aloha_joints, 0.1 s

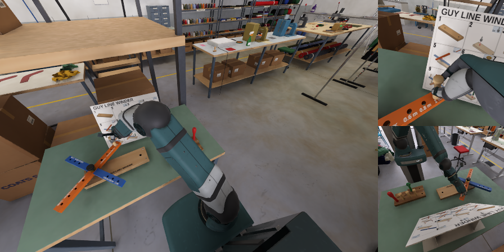R joints -29 40 95 -3 47, 644 365 127, 6 54 -84, 99 -12 0, 4, tips 15 34 124, 16 60 125, 7 45 63. Torso joints 651. Base. Head -25 47. Camera 12 139 753, 62 -29 -73, -43 -90 0
[-0.507, 0.699, 1.665, -0.058, 0.828, 0.04, 0.015, 0.034, 0.124, 0.016, 0.060, 0.125, 0.007, 0.045, 0.063, 0.651, 0.000, 0.000, 0.000, -0.445, 0.815]

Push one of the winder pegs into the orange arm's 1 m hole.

[-0.511, 0.721, 1.620, -0.035, 0.825, 0.00, 0.016, 0.048, 0.120, 0.017, 0.047, 0.120, 0.007, 0.045, 0.062, 0.651, 0.000, 0.000, 0.000, -0.442, 0.815]
